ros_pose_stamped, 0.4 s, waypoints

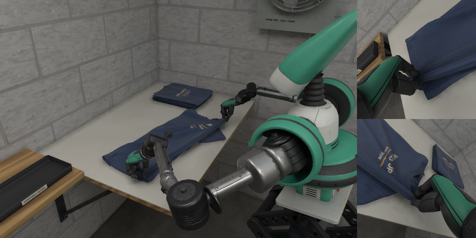R 531 -322 849, 4 1 -100, 100 5 4, 0, tips 16 40 125, 22 52 126, 2 55 129, -13 47 121, -27 49 110. L 573 281 834, 0 -4 -100, -100 -10 0, 0, tips 17 -40 124, 21 -55 126, 5 -53 125, -13 -47 122, -28 -49 109. Base. Camera -108 897 1563, 55 -69 -47, -78 -63 1
right_pose: {position: {x: 0.5309, y: -0.3222, z: 0.8493}, orientation: {x: 0.688, y: 0.725, z: 0.017, w: 0.012}}
right_gripper: {position: 0.0000}
right_thumb: {thumb_x: 0.0158, thumb_y: 0.0403, thumb_z: 0.1249}
right_index: {index_x: 0.0218, index_y: 0.0517, index_z: 0.1261}
right_middle: {middle_x: 0.0023, middle_y: 0.0548, middle_z: 0.1286}
right_ring: {ring_x: -0.0128, ring_y: 0.0471, ring_z: 0.1212}
right_little: {little_x: -0.0274, little_y: 0.0489, little_z: 0.1097}
left_pose: {position: {x: 0.5733, y: 0.2806, z: 0.8337}, orientation: {x: 0.740, y: -0.672, z: 0.013, w: 0.012}}
left_gripper: {position: 0.0000}
left_thumb: {thumb_x: 0.0170, thumb_y: -0.0402, thumb_z: 0.1236}
left_index: {index_x: 0.0209, index_y: -0.0553, index_z: 0.1261}
left_middle: {middle_x: 0.0048, middle_y: -0.0529, middle_z: 0.1254}
left_ring: {ring_x: -0.0128, ring_y: -0.0472, ring_z: 0.1216}
left_little: {little_x: -0.0276, little_y: -0.0490, little_z: 0.1091}
base: {forward: 0.0000, left: 0.0000, turn_left: 0.000}

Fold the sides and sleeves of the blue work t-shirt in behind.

right_pose: {position: {x: 0.5032, y: -0.3292, z: 0.8518}, orientation: {x: 0.688, y: 0.726, z: 0.004, w: 0.004}}
right_thumb: {thumb_x: 0.0212, thumb_y: 0.0824, thumb_z: 0.0995}
right_index: {index_x: 0.0179, index_y: 0.0250, index_z: 0.1125}
right_middle: {middle_x: 0.0056, middle_y: 0.0351, middle_z: 0.1177}
right_ring: {ring_x: -0.0128, ring_y: 0.0469, ring_z: 0.1212}
right_little: {little_x: -0.0272, little_y: 0.0497, little_z: 0.1097}
left_pose: {position: {x: 0.5564, y: 0.2740, z: 0.8367}, orientation: {x: 0.734, y: -0.678, z: 0.018, w: 0.010}}
left_thumb: {thumb_x: 0.0207, thumb_y: -0.0782, thumb_z: 0.1014}
left_index: {index_x: 0.0193, index_y: -0.0312, index_z: 0.1139}
left_middle: {middle_x: 0.0051, middle_y: -0.0416, middle_z: 0.1196}
left_ring: {ring_x: -0.0128, ring_y: -0.0471, ring_z: 0.1217}
base: {forward: -0.0002, left: 0.0000, turn_left: 0.000}
